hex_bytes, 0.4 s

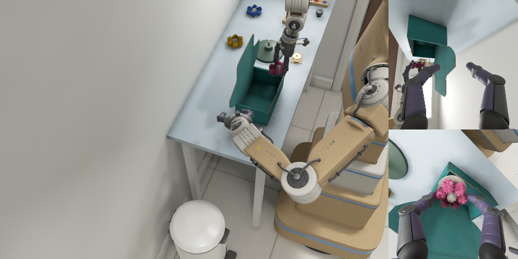R 230 1243 1136, -18 98 -3, 17 0 -99, 59, tips 0 -41 146, 0 35 147. L 41 1201 890, -8 60 79, -99 0 -10, 52, tips 0 34 146, 0 -34 147. Base. Camera 1394, -7 82 57, 100 8 0

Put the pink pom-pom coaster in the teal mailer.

56690AA8980B7FE82EA698008008008008008007E780088380F7FE808ADF8007D17FA80084D7F4800800800
